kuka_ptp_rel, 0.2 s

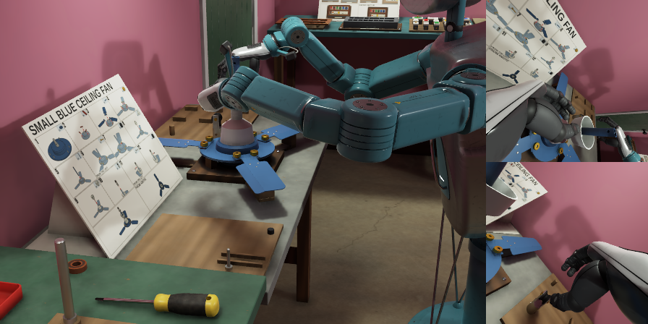R joints 75 25 -25 97 33 -77 15, 732 -186 173, 38 9 -92, 88 26 38, 46, tips 15 17 124, 24 77 125, 6 77 125. L joints 112 57 -86 92 132 -34 74, 670 147 255, 0 -100 0, -82 0 57, 17, tips 15 -31 124, 24 -63 125, 6 -63 126. Torso joints 97. Base. Camera 288 1520 616, 22 -91 -36, -97 -23 -2

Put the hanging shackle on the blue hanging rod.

R: PTP_REL {A1 -0.98, A2 -1.47, A3 -0.49, A4 -7.86, A5 -0.28, A6 6.48, A7 -2.68}
R: GRIP(45.6)
L: GRIP(16.3)
